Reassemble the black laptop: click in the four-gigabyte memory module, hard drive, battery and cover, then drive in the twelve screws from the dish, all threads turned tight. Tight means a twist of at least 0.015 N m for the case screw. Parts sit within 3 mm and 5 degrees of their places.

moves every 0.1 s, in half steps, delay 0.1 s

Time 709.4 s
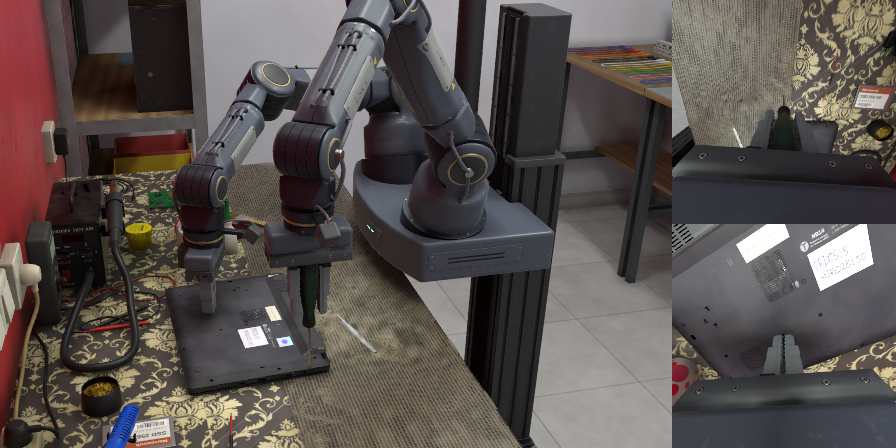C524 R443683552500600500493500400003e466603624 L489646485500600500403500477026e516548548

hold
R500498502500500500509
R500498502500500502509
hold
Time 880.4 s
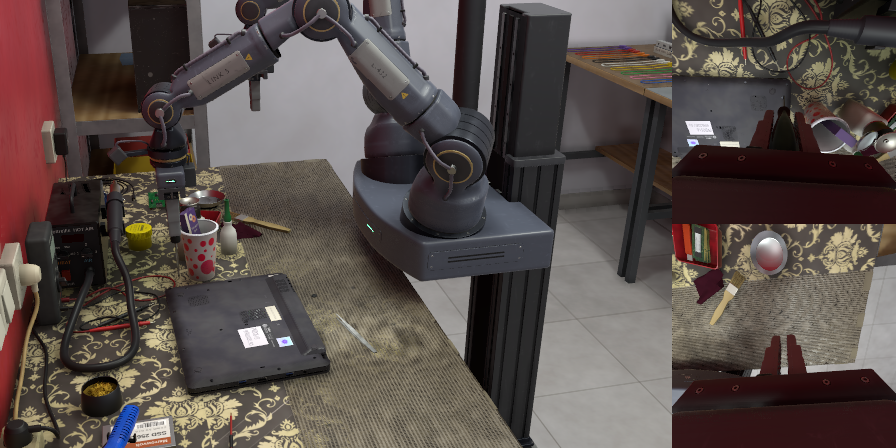C524 R452637704500600500477500597007e520538704 L426657576500600500456500590026e493558581

L508498497498392500500
L508498499500390500500
L510500498500390502500e501506542
L510500498500388502500
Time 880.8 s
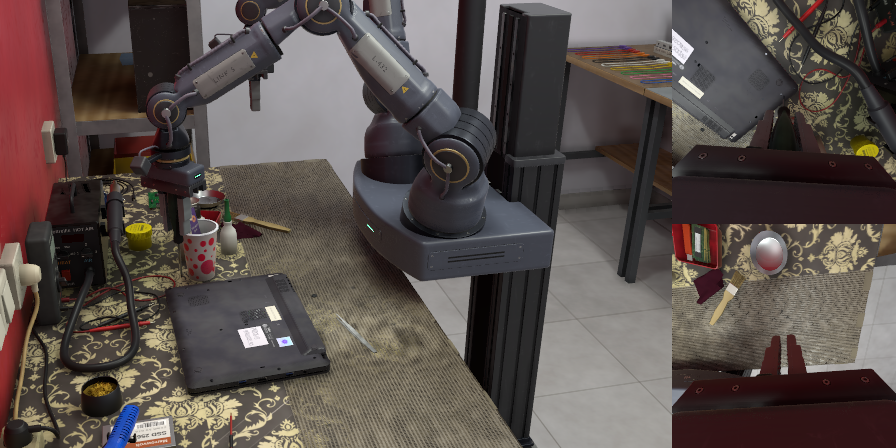C524 R452637704500600500477500597007e520538704 L427657576500600500405500531026e493559590

L510498498500390500500
L510498498500390500500
L510498498500390500500
L510500500500392500500
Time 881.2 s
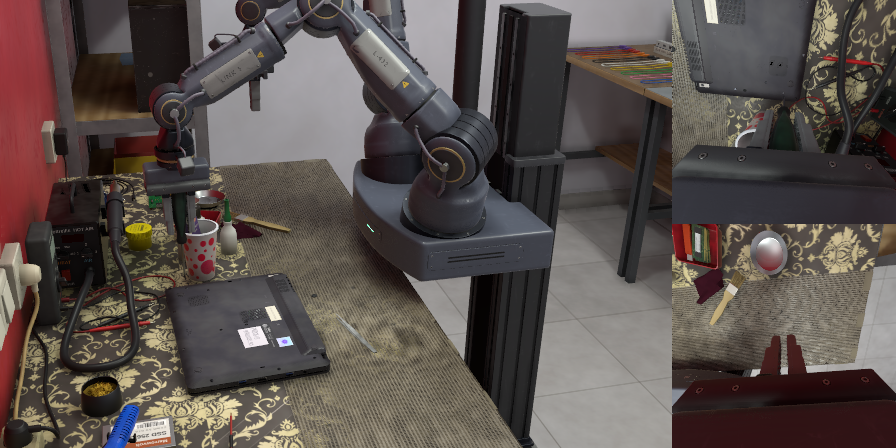C524 R452637704500600500477500597007e520538704 L429657576500600500413500451026e494560598

L508500499500398500500
L508498499498410500500
L506498499498444502500
L504498499500480500500
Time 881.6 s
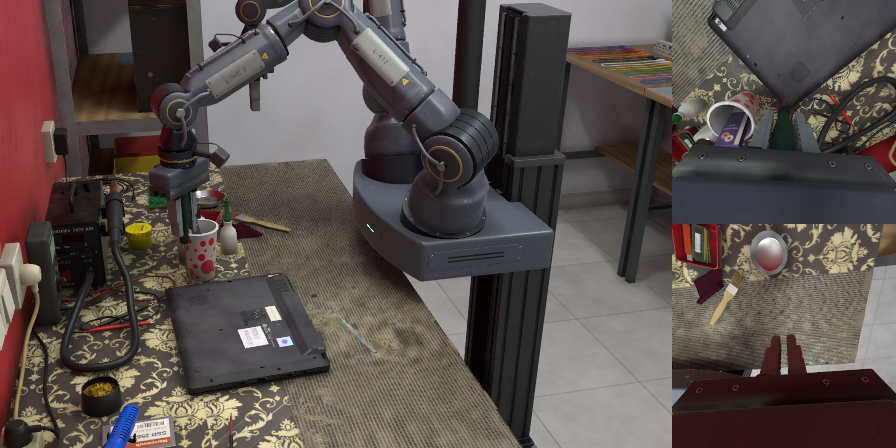C524 R452637704500600500477500597007e520538704 L430657576500600499458499409026e494563604

hold
hold
hold
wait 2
L500510500500484502500
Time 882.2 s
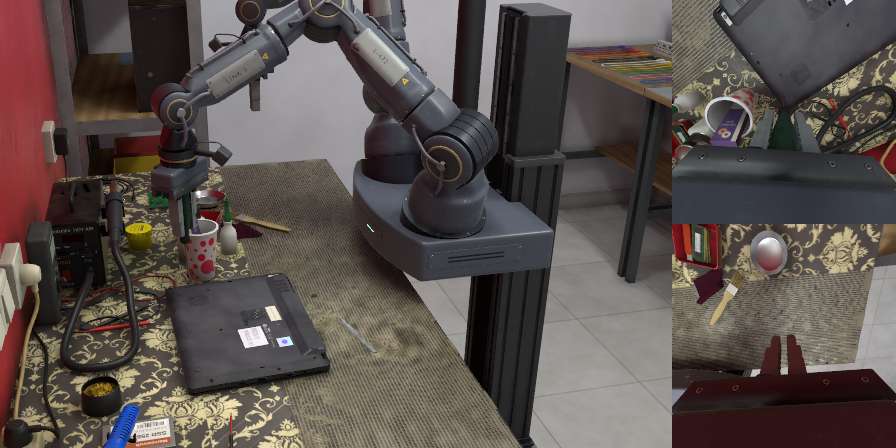C524 R452637704500600500477500597007e520538704 L430657576500600500459500409026e494563604

L498522502500470502500e488522516
L498522500500466500500e487526518
L498516500500468500500
L500514500500480500500
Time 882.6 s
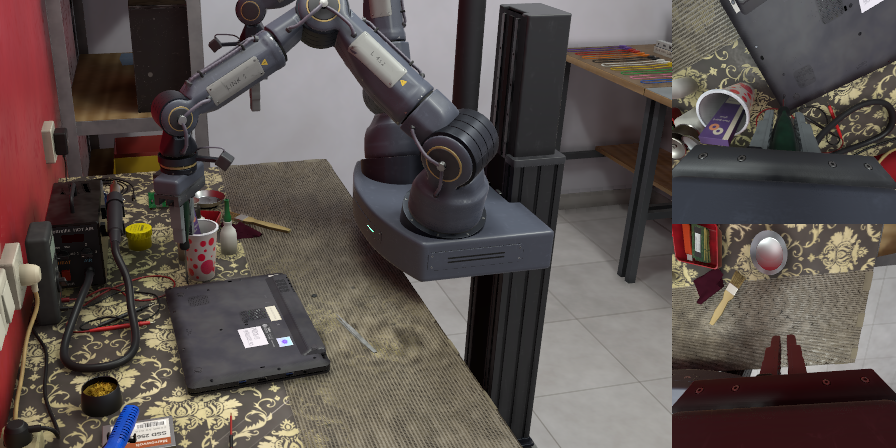C524 R452637704500600500477500597007e520538704 L429661576500600500479500402026e492567607

L502510500500500500500
L502506498500544500500
L504504497500588500500
L502504498502610500500
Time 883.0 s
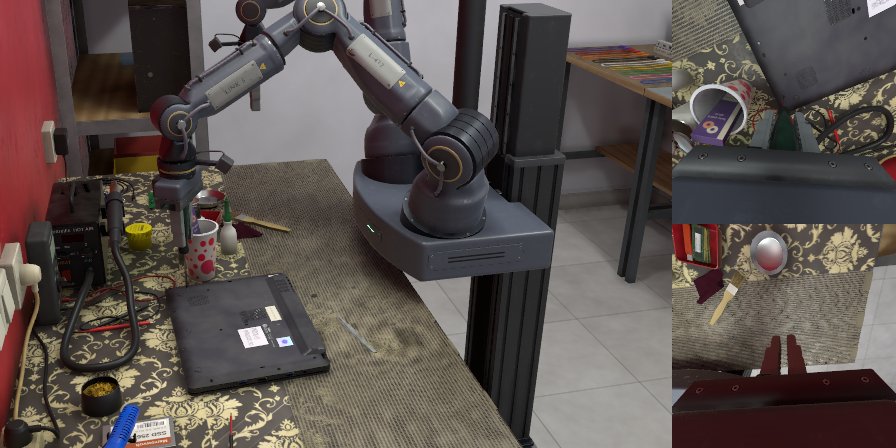C524 R452636704500600500477500597007e520538704 L429663576500600499463499407026e492566605

L502504498502612500500
L502504498502614500500
L502504498502614500500
L502504498502612500500
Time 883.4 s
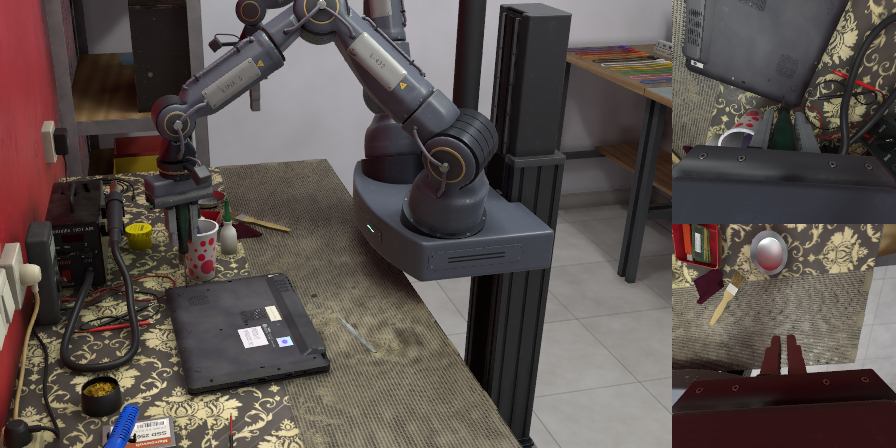C524 R452637704500600500477500597007e520538704 L429663576500600499406500465026e492562595

L502504498502612500500e498490464
L502504500500614500500
L502504500500614500500
L502504500502616500500
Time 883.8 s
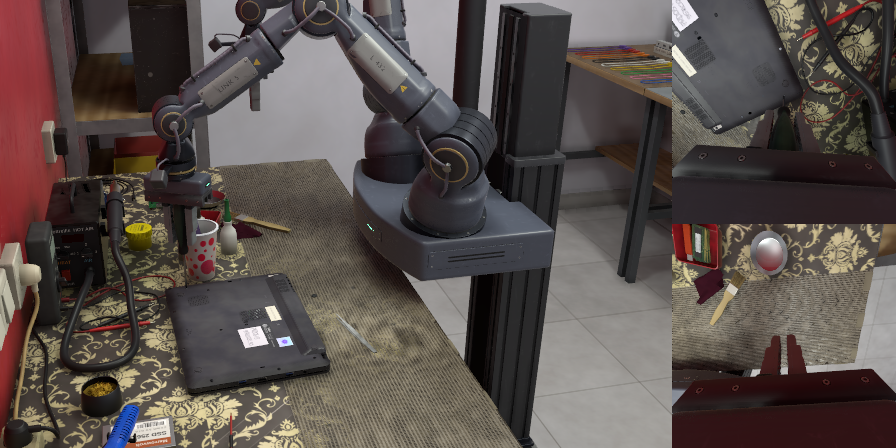C524 R452637704500600500477500597007e519538704 L429663576500600499411501545026e492559588

L502504500502612500500
L502504500502612500500
L502504500502614500500
L502504502502612500500
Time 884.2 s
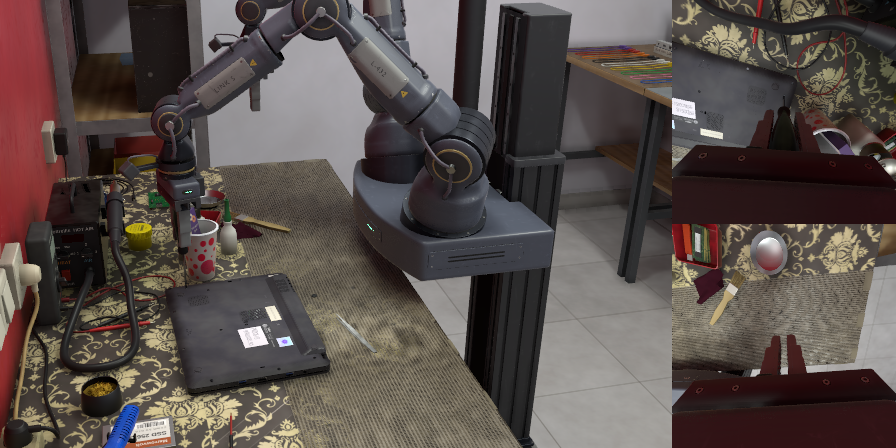C524 R452637704500600500477500597007e520538704 L429663576500600500473500596026e492559578

L502504502500614500500
L504504501500614500500
L504504499502612500500
L504504499502614500500
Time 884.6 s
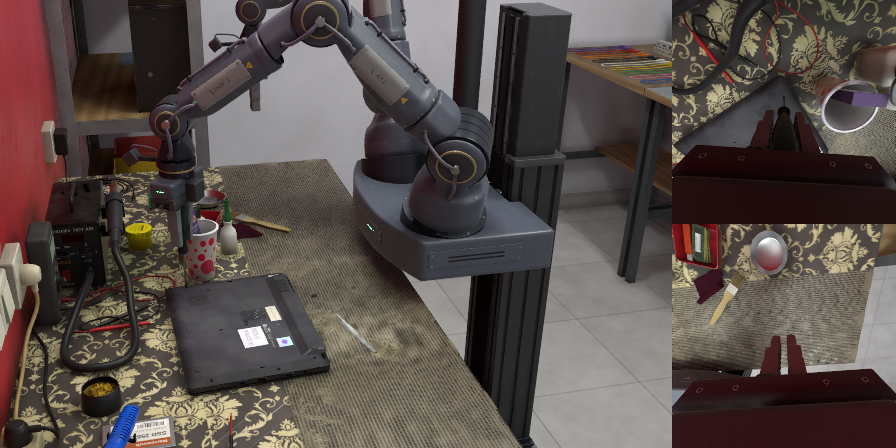C524 R452637704500600500477500597007e520538704 L429663577500600499553501585026e493559570

L504504499502616500500
L504504499502612500500e497510470
L504504499502614500500
L504504499500616500500
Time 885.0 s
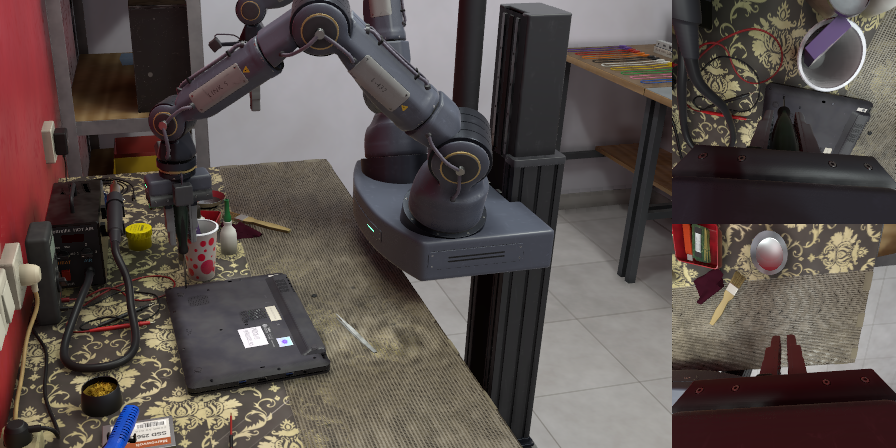C524 R452637704500600500477500597007e520538704 L429663576500600500598500518026e493560563

L504504499500614500500
L504504499502612500500
L504506499502614500500
L504506499502614500500
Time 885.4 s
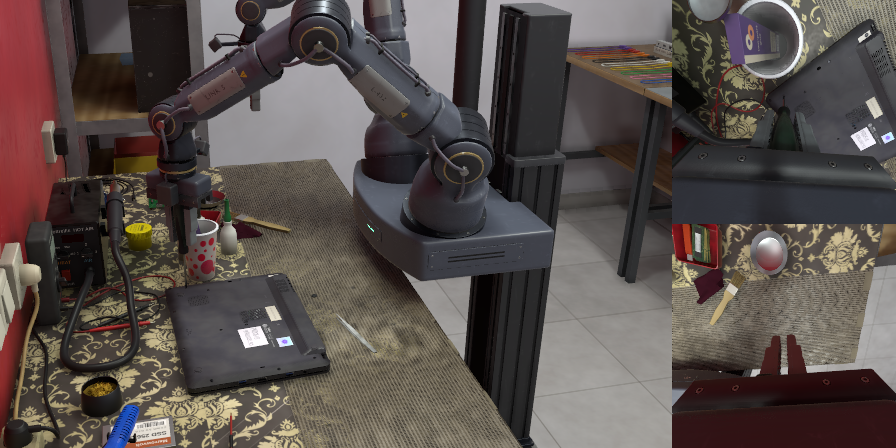C524 R452636704500600500477500597007e520538704 L429663577500600500580500439026e492563556

L504504497500608500500
L504504497502566500500
L504504499502524500500
L504504499500506500500
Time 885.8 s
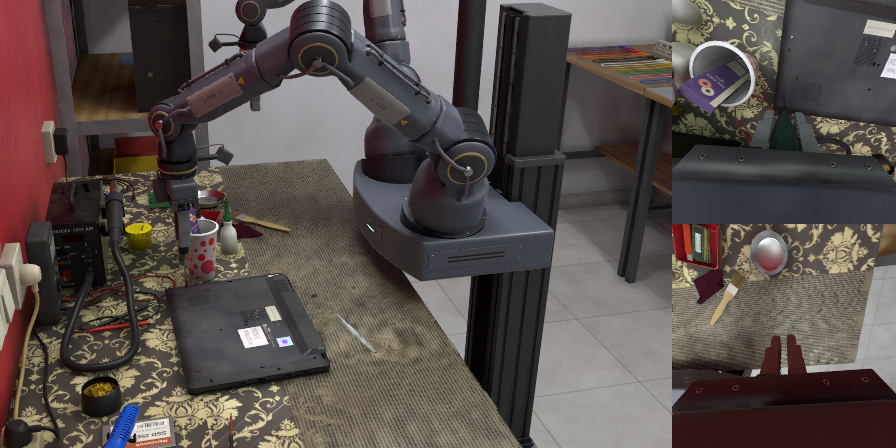C524 R452637704500600500477500597007e520538704 L429663576500600500531500405026e493565551

hold
hold
L504498499
L504494499500494500500
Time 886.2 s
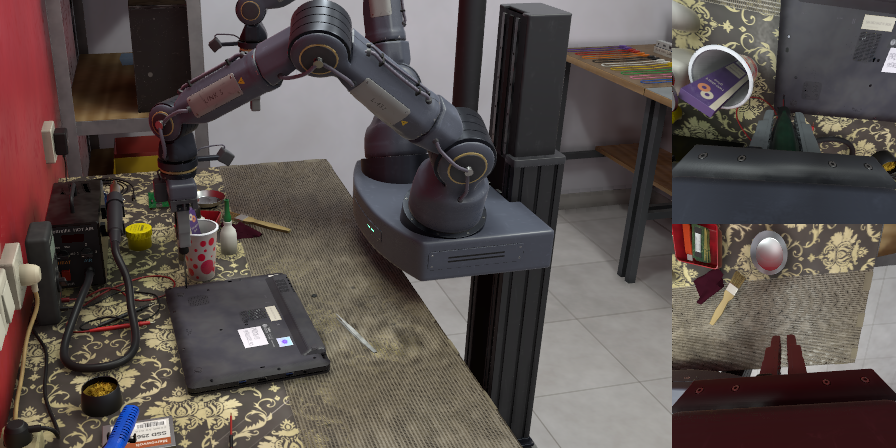C524 R452637704500600500477500597007e520538704 L429663576500600500530500405026e493565552

L502492500500454500500
L500494500500412500500
L500496500500394500500
L500498502500390500500
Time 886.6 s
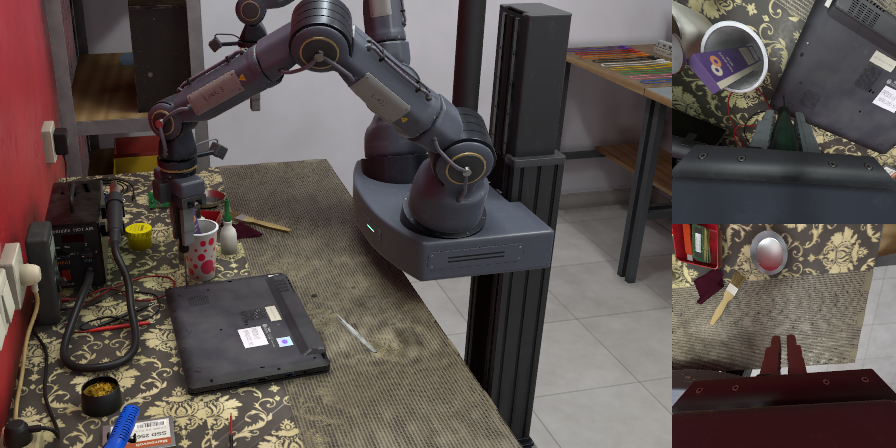C524 R452636704500600500477500597007e520538704 L429662576500600500575500434026e493563556

L500498502500390500500
L500498500500388500500
L502498498500390500500
L502498500498390500500e501490540
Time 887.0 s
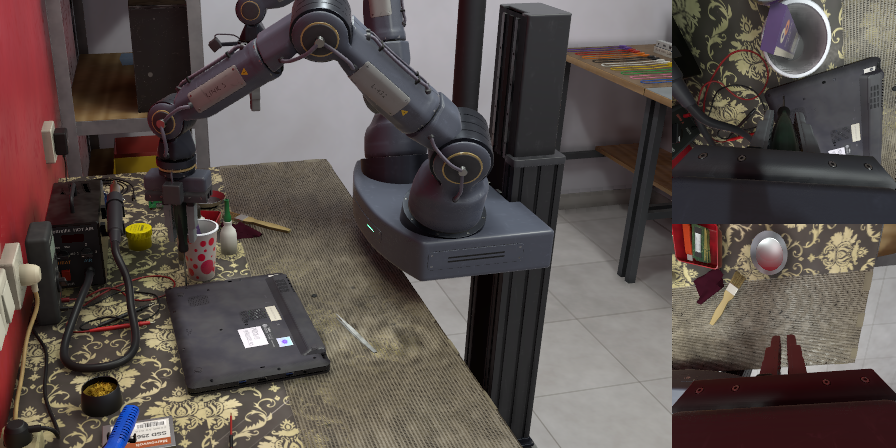C524 R452636704500600500477500597007e520538704 L429662577500600500600500510026e493560562

L502498500498388500500
L500498500500388502500
L500500498500388502500
L502500498500392500500
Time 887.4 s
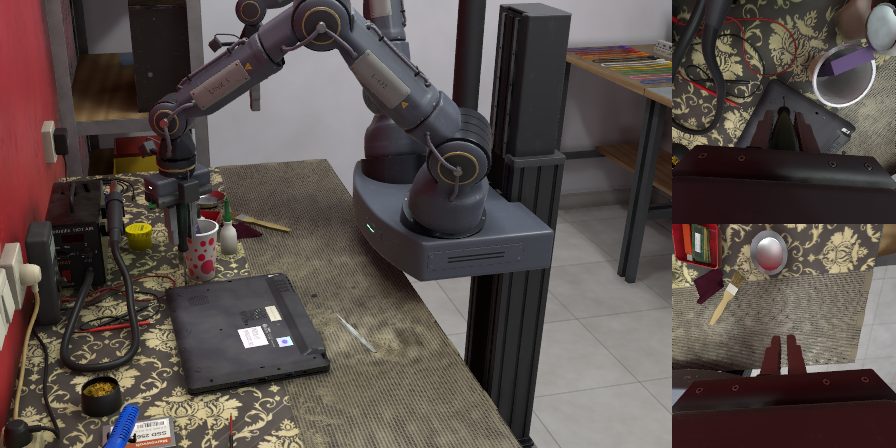C524 R452636704500600500477500597007e520538704 L429662577500600500567500574026e493559568

L502498498500388500500
L502498498500390500500
L502498498500390500500
L502498498500388500500e497502545
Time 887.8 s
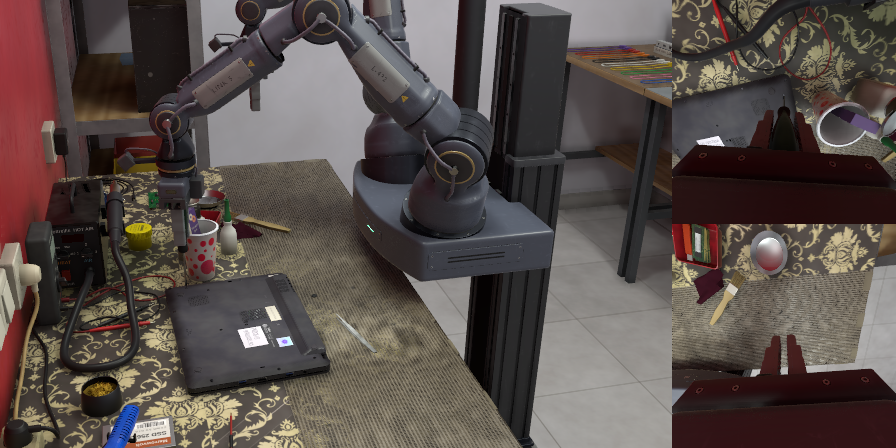C524 R452637704500600500477500597007e520538704 L429662576500600500480500598026e493558578

L504498497500390500500
L504498499500388502500
L504498497500388502500
L504500497500390500500
